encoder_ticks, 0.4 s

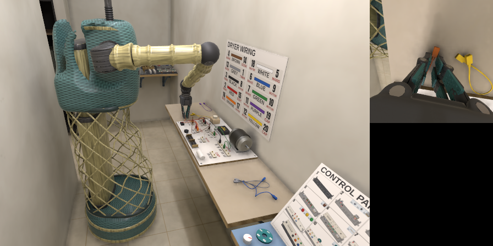R joints 97 2 54 111 84 58 10, 499 150 869, 1 -6 -100, 99 16 0, 13. Torso joints 796. Base. Camera 442 -1426 1589, 3 89 -45, 100 -2 3
3148,2075,2664,3315,2998,2710,2156,13,796,0,0,2048

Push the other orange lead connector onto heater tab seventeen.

3148,2071,2661,3313,2998,2713,2158,9,795,0,0,2048
